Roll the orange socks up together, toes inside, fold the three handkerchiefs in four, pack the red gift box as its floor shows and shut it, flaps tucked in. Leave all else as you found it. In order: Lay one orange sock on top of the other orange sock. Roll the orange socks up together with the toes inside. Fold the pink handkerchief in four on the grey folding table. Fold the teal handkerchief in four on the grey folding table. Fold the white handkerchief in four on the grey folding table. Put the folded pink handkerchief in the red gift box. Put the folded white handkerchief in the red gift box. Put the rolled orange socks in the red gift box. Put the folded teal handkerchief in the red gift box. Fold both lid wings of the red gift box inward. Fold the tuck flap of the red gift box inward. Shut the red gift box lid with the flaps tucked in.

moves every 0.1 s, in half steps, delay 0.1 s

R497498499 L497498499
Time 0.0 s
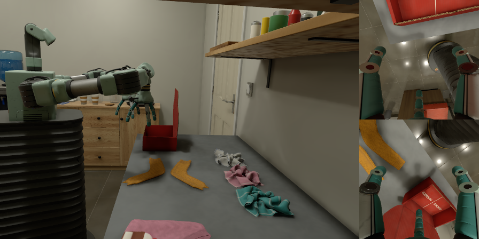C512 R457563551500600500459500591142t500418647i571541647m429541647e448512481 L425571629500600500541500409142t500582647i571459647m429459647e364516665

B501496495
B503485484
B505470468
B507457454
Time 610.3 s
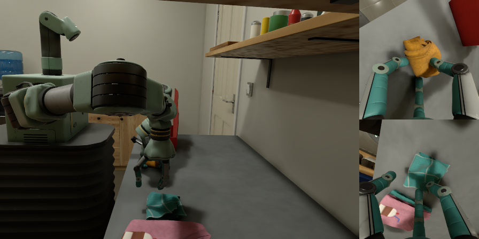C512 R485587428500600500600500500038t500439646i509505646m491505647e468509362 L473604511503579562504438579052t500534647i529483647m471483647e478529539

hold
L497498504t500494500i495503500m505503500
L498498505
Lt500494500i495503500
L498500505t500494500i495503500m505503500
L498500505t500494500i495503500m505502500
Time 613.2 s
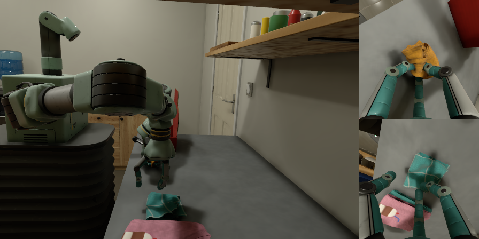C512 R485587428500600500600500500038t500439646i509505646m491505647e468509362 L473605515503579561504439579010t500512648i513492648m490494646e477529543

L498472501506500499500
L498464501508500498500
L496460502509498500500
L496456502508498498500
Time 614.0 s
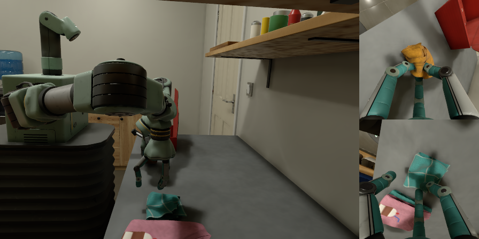C512 R485587428500600500600500500038t500439646i509505646m491505647e468509362 L473595515504574567504433574010t500512648i512492648m490494646e477521539

L497462504506494499500
L497468504504494500500
L497474504504494500500
hold
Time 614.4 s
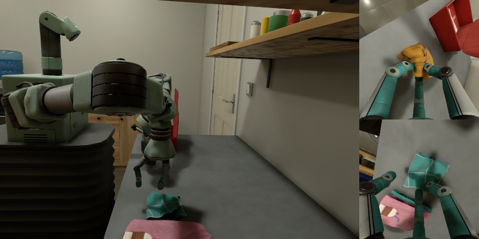C512 R485587428500600500600500500038t500439646i509505646m491505647e468509362 L473589516502572570501430572010t500512648i512492648m490494646e477516538

L497490504
hold
hold
hold
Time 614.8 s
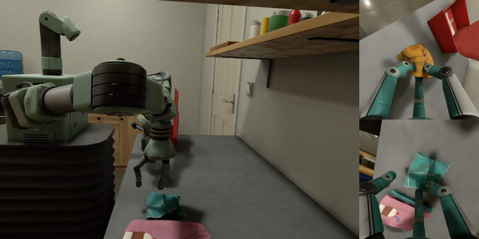C512 R485587428500600500600500500038t500439646i509505646m491505647e468509362 L472587516500571571500429571010t500512648i512492648m490494646e477515537

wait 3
L499488507
L500476513
L500460524500498500500
L498448534
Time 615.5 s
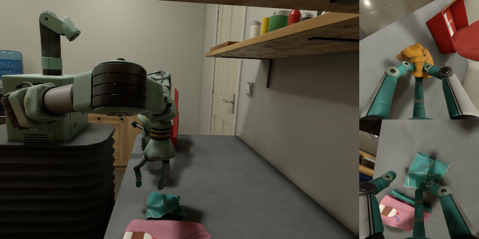C512 R485587428500600500600500500038t500439646i509505646m491505647e468509362 L473585517500570571500429570010t500512648i512492648m490494646e477513538

L500438547500496500500
L500436557500494500500
L502442570
L500450580500494500500
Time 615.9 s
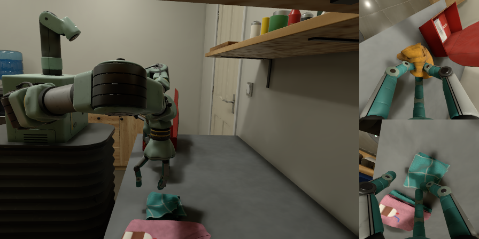C512 R485587428500600500600500500038t500439646i509505646m491505647e468509362 L473576524499571571498429571010t500512648i513492648m490494646e473506544

L501460586
L500468590500496500500
L500474593500496500500
L500480595
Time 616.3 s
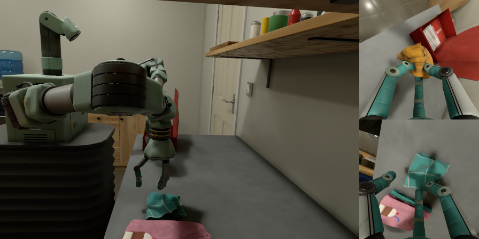C512 R485587428500600500600500500038t500439646i509505646m491505647e468509362 L473570537497571571497429571010t500512648i513492648m490494646e467499556

L500482595
L500486593500498500500
L498488594
L498490594
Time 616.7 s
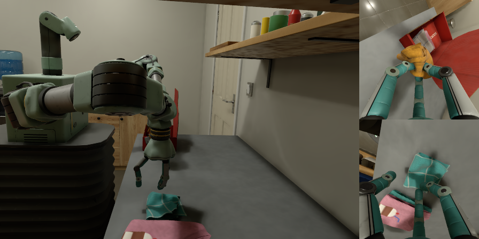C512 R485587428500600500600500500038t500439646i509505646m491505647e468509362 L474568552496571570496429571010t500512648i513492648m490494646e459495569

L496492595
L496496595
L496496595
L496498595
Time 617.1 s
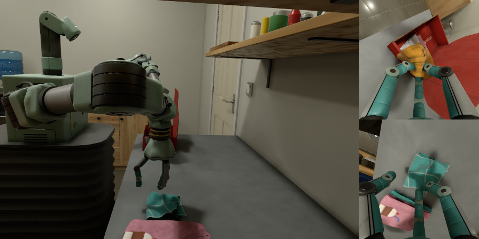C512 R485587428500600500600500500038t500439646i509505646m491505647e468509362 L474567566495571570496430571010t500512648i513492648m490494646e450493580

L495498593
L495498593
L495498593
L496498595
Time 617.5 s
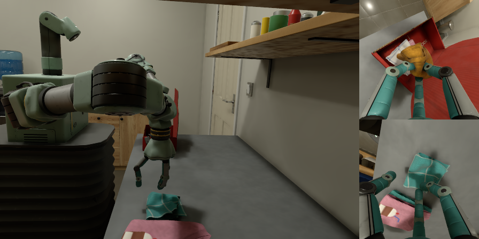C512 R485587428500600500600500500038t500439646i509505646m491505647e468509362 L474567581495571570496430571010t500512648i513492648m490494646e440493589

L493498594
L493500594
L493498594
L493498594
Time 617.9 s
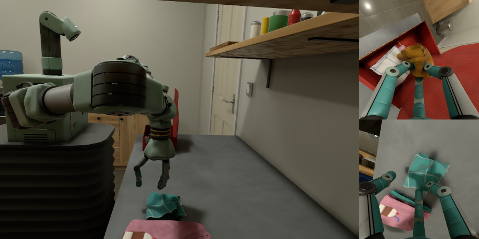C512 R485587428500600500600500500038t500439646i509505646m491505647e468509362 L473568596495571570496430571010t500512648i513492648m490494646e430495596

L493500594
L492502592502498499500
L493512589
L493520587
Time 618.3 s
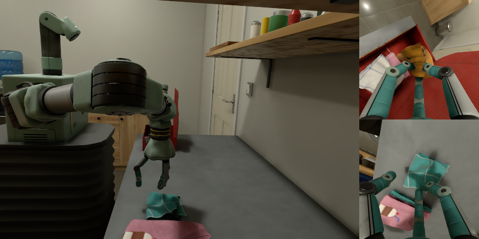C512 R485587428500600500600500500038t500439646i509505646m491505647e468509362 L472568609495571570496430571010t500512648i513492648m490494646e420499602

L494528580
L494532571e469552523
L493530556e476552520
L494524543
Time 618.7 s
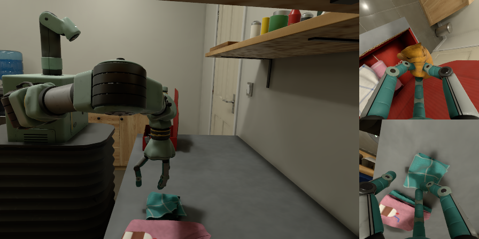C512 R485587428500600500600500500038t500439646i509505646m491505647e468509362 L472573623495571570495429571010t500512648i513492648m490494646e414506607

L495514527
hold
hold
hold
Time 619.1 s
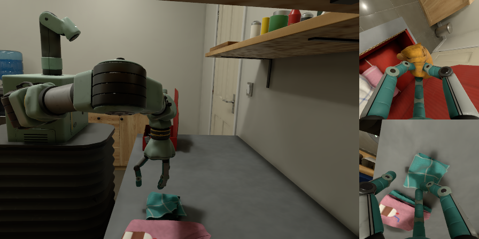C512 R485587428500600500600500500038t500439646i509505646m491505647e468509362 L471576628495571571495429570010t500512648i513492648m490494646e411511609

hold
hold
L498496496
L497494495
L499494494
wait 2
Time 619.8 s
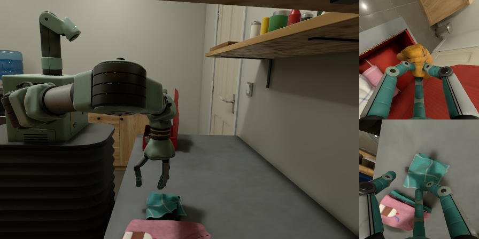C512 R485587428500600500600500500038t500439646i509505646m491505647e468509362 L471576627495571571495429570010t500512648i513492648m490494646e411512609

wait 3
L497500499
L497504499
L497510499499500498500
L497516499
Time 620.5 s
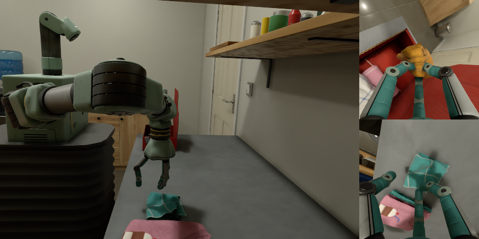C512 R485587428500600500600500500038t500439646i509505646m491505647e468509362 L472576627495571571495429570010t500512648i513492648m490494646e412512609

L498522501e504522503
L496524502e504524503
L497526504
L497526504
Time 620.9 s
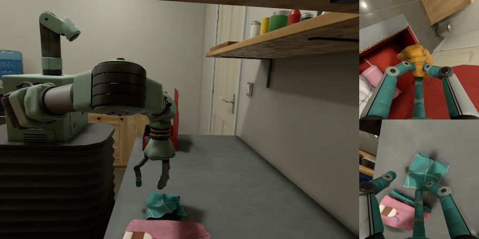C512 R485587428500600500600500500038t500439646i509505646m491505647e468509362 L472580628495571570495430571010t500512648i513492648m490494646e412514609

L497528504
L497528504
L498526505
L497526508
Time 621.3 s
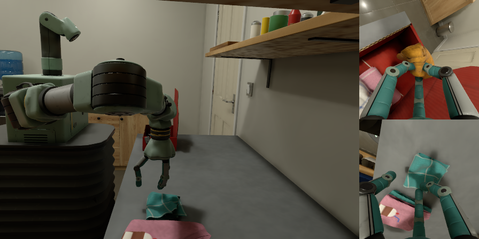C512 R485587428500600500600500500038t500439646i509505646m491505647e468509362 L471584629495571570495430571010t500512648i513492648m490494646e412517610

L497526508503500501500
L496528506
L497526504
L497526499
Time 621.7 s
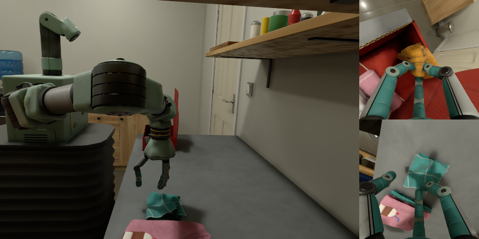C512 R485587428500600500600500500038t500439646i509505646m491505647e468509362 L471589630495570571495429570010t500512648i513492648m490494646e413519610

L500522491499500498500
L499520483497500499500
L500514476495500498500
L500512471
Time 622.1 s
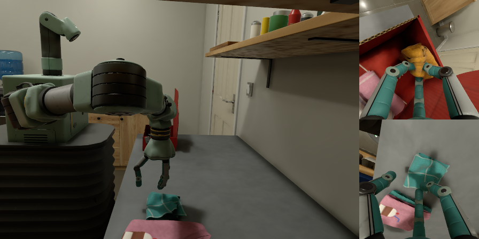C512 R485587428500600500600500500038t500439646i509505646m491505647e468509362 L471593630495570571495429570010t500512648i513492648m490494646e415520609

L500508471493500499500
L499508470493500499500
L500510471489500501500
L501514475487500500500
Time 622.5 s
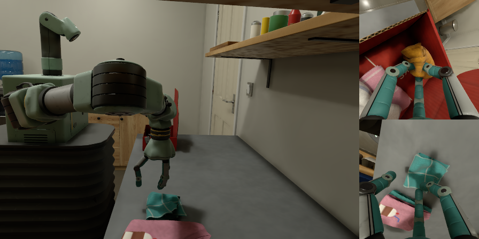C512 R485587428500600500600500500038t500439646i509505646m491505647e468509362 L472596625495573568495431573010t500512648i513492648m490494646e416521609

L500518482484500499500
L499522487481500498500
L497522495483500497500
L496520502484500499500
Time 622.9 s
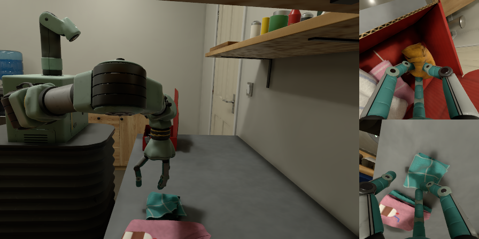C512 R485587428500600500600500500038t500439646i509505646m491505647e468509362 L472599622496578562495437578010t500512648i513492648m490494646e415522609

L497516504488500499500
L498510505490500498500
hold
hold
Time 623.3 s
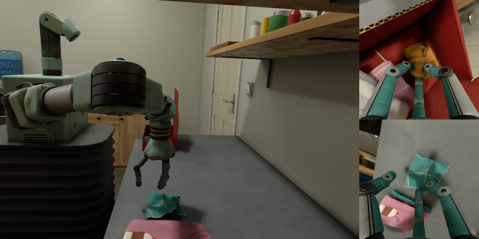C512 R485587428500600500600500500038t500439646i509505646m491505647e468509362 L472602622496582557494443582010t500512647i513492648m490494646e413524610

L498500501
hold
hold
hold
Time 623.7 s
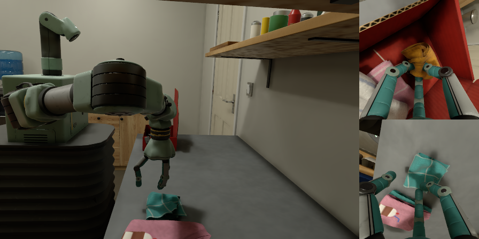C512 R485587428500600500600500500038t500439646i509505646m491505647e468509362 L472603623497583555494445583010t500512647i513492648m490494646e413524610

L497496499
L497494499499500503500t500496497i493505495m504503497
Lt500511499i506497498m490495500
L497494499496500502500t500517499i515492498m482490500
L497494499t500521499i517491499m481489500
Lt500515500m487492501
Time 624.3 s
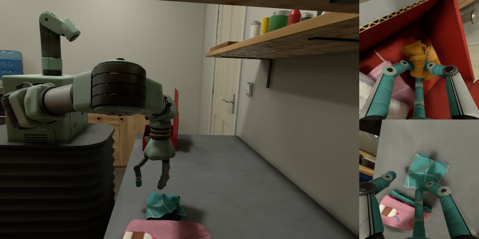C512 R485587428500600500600500500038t500439646i509505646m491505647e468509362 L472603623496583555494445583019t500518647i515490647m486492646e413524610

L497494499497500499500t500507500i506497500m494497500
L498492496t500501500
L498492496497500499500
L498492496497502499500i499501500m501500500
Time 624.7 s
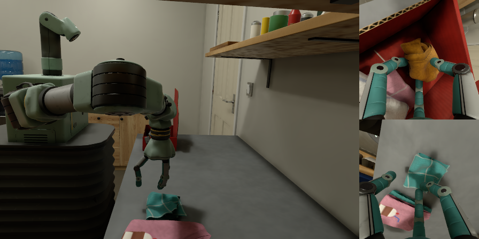C512 R485587428500600500600500500038t500439646i509505646m491505647e468509362 L472602623496584553494447584053t500535646i530483646m470483646e412524610

Lt500496499i495503499m506503499
L499494498497500499500t500494499i493505498m508504498
L498494496497500499500
L498494496496500500500i497502500m503502500
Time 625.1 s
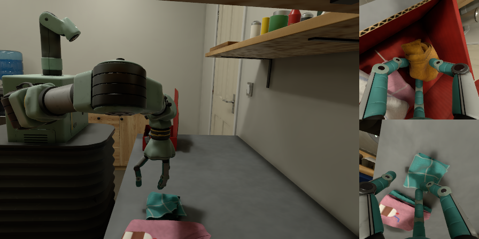C512 R485587428500600500600500500038t500439646i509505646m491505647e468509362 L472602623496585552495448585047t500533646i527484646m473484646e411524610

hold
L498494496i500499501m499500501
Lt500500501
Li501499501m499499501
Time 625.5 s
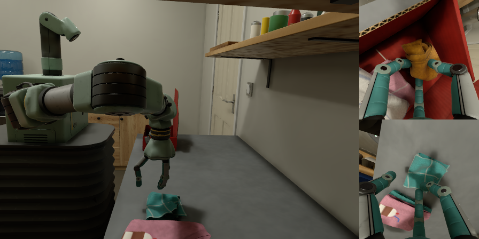C512 R485587428500600500600500500038t500439646i509505646m491505647e468509362 L472602622496586551495449586039t500529645i523487646m477487645e411524611

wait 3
L500494496496500500500
L498488492493498499500
L499482489486498498500
L499474487483498497500
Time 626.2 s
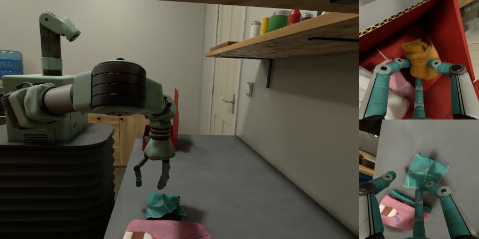C512 R485587428500600500600500500038t500439646i509505646m491505647e468509362 L472601622496587550495450587040t500529646i524486647m476486646e411524611

L499468487479500497500
L499462489477500498500t500503500i503498500m496498500
L498460492475500499500t500505500i505497500m494497500
L498458496475500499500
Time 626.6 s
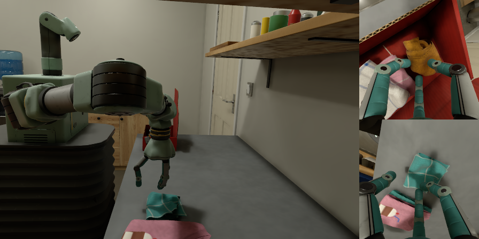C512 R485587428500600500600500500038t500439646i509505646m491505647e468509362 L472597620497592540493460591042t500529646i525485647m476486646e407523611

L500458496477500498500i503499500
L498458496479500497500
L498456496481500498500
L498456496482500500500
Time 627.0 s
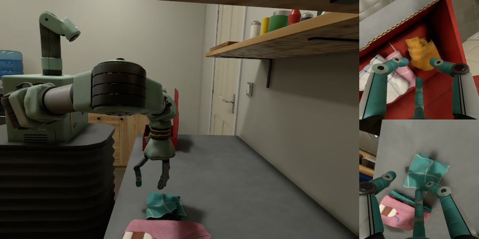C512 R485587428500600500600500500038t500439646i509505646m491505647e468509362 L472592619498596529493471595051t500534646i529483647m471483646e404523612

L498456496484500499500
L498458496486500498500
L498460496488500499500
L498464496489500501500
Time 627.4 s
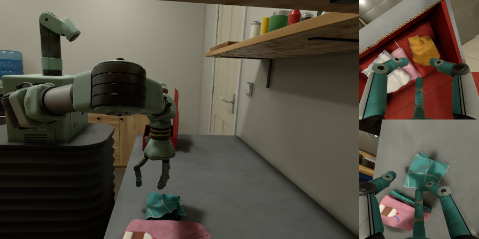C512 R485587428500600500600500500038t500439646i509505646m491505647e468509362 L472586619499598520493480598052t500534646i529483647m470483646e402522612

L498470496491500500500
L498474496
hold
hold
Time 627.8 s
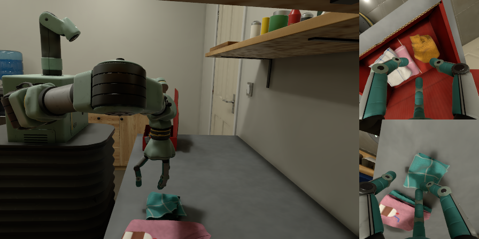C512 R485587428500600500600500500038t500439646i509505646m491505647e468509362 L472581618499599514493486599052t500534646i529483647m470483646e402521612

hold
hold
R499504498 L496490502498502501500
R498510496500498500500 L495484503497504499500
R500520496499496498500 L492474506495506498500
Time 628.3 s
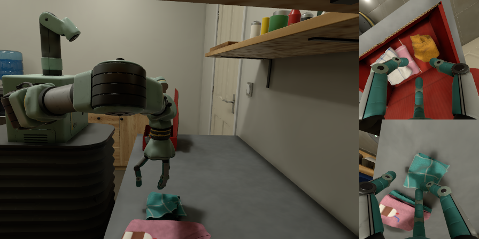C512 R485587428500600500600500500038t500439646i509505646m491505647e468509362 L472580618499599513493487599052t500534646i529483647m470483646e402521612

R500528496 L487468510494508496500
R500534496501494497500 L484460514492512497500
R500536496501494497500 L483456515492514497500
R502536495501494497500 L481452516492516497500
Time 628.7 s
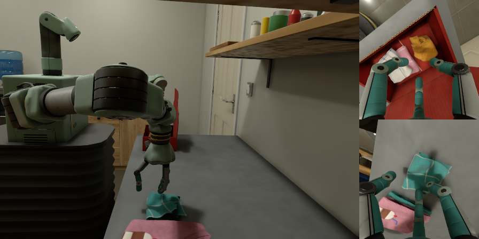C512 R485591428500600500600500502038t500439646i509505646m491505647e469511363 L471576620501599510497490599052t500534646i529483647m470483646e400521613

R500536496 L479452516495518498500
R501534497499496498500 L478452519498520496500
R499534498500496500500 L478454519501520497500
R499532498 L479456521501522497500
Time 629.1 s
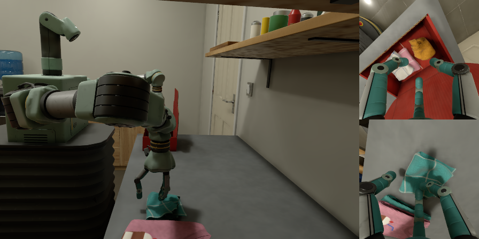C512 R485597427501600500600499505038t500439646i509505646m491505647e470515363 L468569623503600506506494600052t500534646i529483647m470483646e397521613

R499530498 L476456520502522499500
R499526498500498500500 L476458520502522499500
R499522498 L477462517502522499500
R499516498 L483468515502520499500
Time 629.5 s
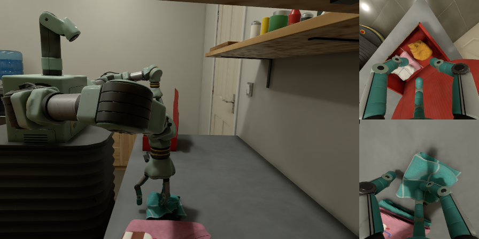C512 R486602428501600500600499506038t500439646i509505646m491505647e471518363 L465563626505600506518493598052t500534646i529483647m470483646e394521613

R499512498 L485476511500516500500
L490482507
hold
hold
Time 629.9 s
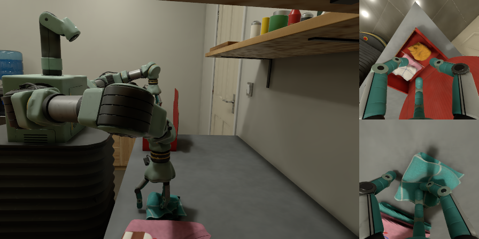C512 R486605428501600500600499507038t500439646i509505646m491505647e471519364 L463559629506600506527492596052t500534646i529483647m470483646e393521613

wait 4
R498498496
R497500495
hold
hold
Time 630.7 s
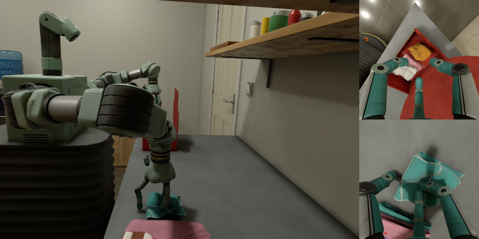C512 R486605428501600500600499507038t500439646i509505646m491505647e471519363 L463559629506600506527493596052t500534646i529483647m470483646e393521613

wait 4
R499500498
hold
R499502498
R497502499
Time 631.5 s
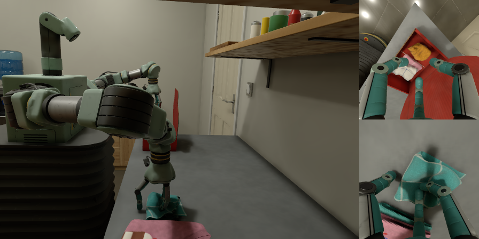C512 R486605427501600500600499507038t500439646i509505646m491505647e471520363 L463559629506600506527493596052t500534646i529483647m470483646e393521613

R497504499
hold
R497504499
hold
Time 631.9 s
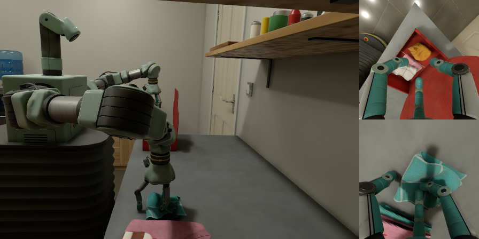C512 R486606427501600500600499507038t500439646i509505646m491505647e471520363 L463559629506600506527493596052t500534646i529483647m470483646e393521613

R498504501501498497500
hold
R499498498500500500500
hold
hold
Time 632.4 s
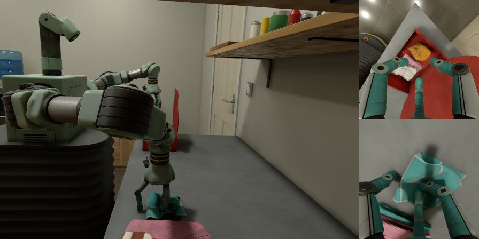C512 R486606427502600500600498507038t500439646i508505646m491504646e471520364 L463559629506600506527493596052t500534646i529483647m470483646e393521613

R497498499
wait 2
R497500499502498499500
R496500500
hold
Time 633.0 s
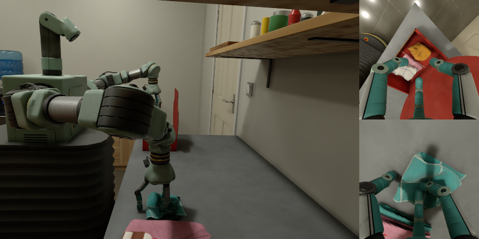C512 R486606427502600500600498507038t500439646i508505646m491504647e471520364 L463559629506600506527493596052t500534646i529483647m470483646e393521613

hold
hold
Rt500513500
hold
hold
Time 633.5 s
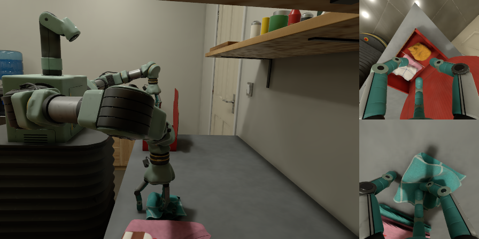C512 R486606428502600500600498508036t500441647i508505646m491504647e471520363 L463559629506600506527493596052t500534646i529483647m470483646e393521613

hold
hold
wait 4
Rt500512500
hold
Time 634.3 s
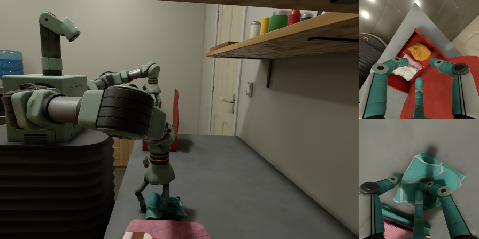C512 R486606428502600500600498508029t500451647i508505646m491504647e471520363 L463559629506600506527493596052t500534646i529483647m470483646e393521613

Rt500511500
Rt500506500
hold
hold
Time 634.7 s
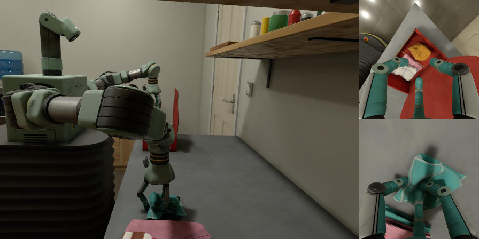C512 R486606428502600500600498508020t500465647i508505646m491505647e471520363 L463559629506600506527493596052t500534646i529483647m470483646e393521613

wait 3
Rt500509500
hold
Rt500509500
Rt500506499
Rt500503500
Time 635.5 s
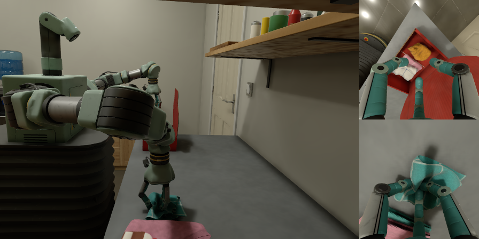C512 R486606428502600500600498508014t500474647i508505646m491505647e471520363 L463559629506600506527493596052t500534646i529483647m470483646e393521613

hold
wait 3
Rt500506500i497498500m504498500
R499500498
Rt500506500i496498500m504498500
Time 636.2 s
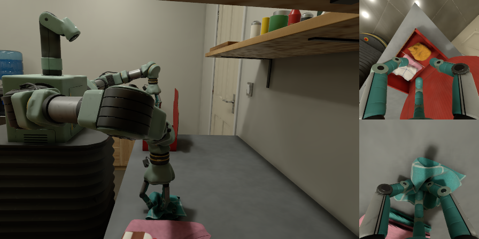C512 R486606428502600500600498508012t500477647i508505646m491505647e471520363 L463559629506600506527493596052t500534646i529483647m470483646e393521613

R499502498t500506500i496498500m505498500
Rt500506500i496497500m505497500
R499502498t500507499i495497499m506497499
R499502498t500505498i497498498m504498498
